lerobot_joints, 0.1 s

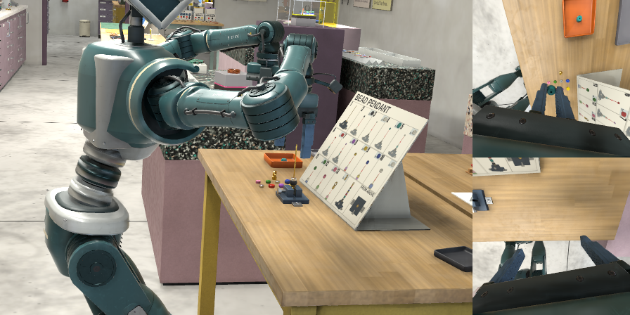R joints 116 78 -89 132 -68 106 -123, 297 -300 1055, 0 -1 -100, 0 -100 1, 110. L joints 104 41 -85 97 -77 102 -64, 459 178 1055, 0 0 -100, 84 -54 0, 17. Torso joints 362. Base. Camera -431 -1638 1383, 40 89 -23, 92 -39 6
{"right_j1.pos": 115.8, "right_j2.pos": 78.1, "right_j3.pos": -89.0, "right_j4.pos": 131.6, "right_j5.pos": -68.0, "right_j6.pos": 106.2, "right_j7.pos": -123.4, "right_grip.pos": 100, "left_j1.pos": 103.6, "left_j2.pos": 40.9, "left_j3.pos": -85.4, "left_j4.pos": 97.5, "left_j5.pos": -77.5, "left_j6.pos": 101.9, "left_j7.pos": -64.1, "left_grip.pos": 16, "t1.pos": 362.3, "forward.pos": 0.0, "left.pos": 0.0, "turn_left.pos": 0.0}

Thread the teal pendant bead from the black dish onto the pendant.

{"right_j1.pos": 115.8, "right_j2.pos": 78.3, "right_j3.pos": -89.0, "right_j4.pos": 131.6, "right_j5.pos": -68.1, "right_j6.pos": 106.2, "right_j7.pos": -123.6, "right_grip.pos": 100, "left_j1.pos": 103.7, "left_j2.pos": 40.8, "left_j3.pos": -85.5, "left_j4.pos": 97.4, "left_j5.pos": -77.5, "left_j6.pos": 102.0, "left_j7.pos": -64.0, "left_grip.pos": 12, "t1.pos": 362.3, "forward.pos": -0.3, "left.pos": 1.1, "turn_left.pos": 0.3}
